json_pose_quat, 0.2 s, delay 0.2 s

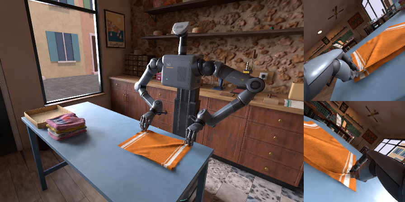R 378 -81 28, 42 1 -91, 91 0 42, 0, tips 14 41 124, 24 49 124, 6 50 125, -13 48 121. L 347 239 32, 41 -3 -91, -91 1 -41, 0, tips 15 -39 124, 24 -48 124, 6 -49 125, -13 -47 121. Base. Camera 1161 581 562, -75 -59 -30, -62 79 2
{"right": {"position": [0.378, -0.081, 0.028], "rotation": [0.147, 0.689, 0.693, 0.154], "gripper": 0.000, "thumb": [0.014, 0.041, 0.124], "index": [0.024, 0.049, 0.124], "middle": [0.006, 0.050, 0.125], "ring": [-0.013, 0.048, 0.121]}, "left": {"position": [0.347, 0.239, 0.032], "rotation": [0.139, -0.687, 0.696, -0.157], "gripper": 0.000, "thumb": [0.015, -0.039, 0.124], "index": [0.024, -0.048, 0.124], "middle": [0.006, -0.049, 0.125], "ring": [-0.013, -0.047, 0.121]}, "base": [0.000, 0.000, 0.000]}

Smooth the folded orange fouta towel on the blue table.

{"right": {"position": [0.369, -0.081, 0.028], "rotation": [0.122, 0.693, 0.698, 0.130], "gripper": 0.021, "thumb": [0.017, 0.026, 0.124], "index": [0.026, 0.067, 0.126], "middle": [0.006, 0.068, 0.125], "ring": [-0.014, 0.069, 0.123]}, "left": {"position": [0.340, 0.239, 0.032], "rotation": [0.118, -0.691, 0.701, -0.131], "gripper": 0.020, "thumb": [0.017, -0.026, 0.124], "index": [0.026, -0.067, 0.125], "middle": [0.006, -0.066, 0.125], "ring": [-0.014, -0.066, 0.121]}}
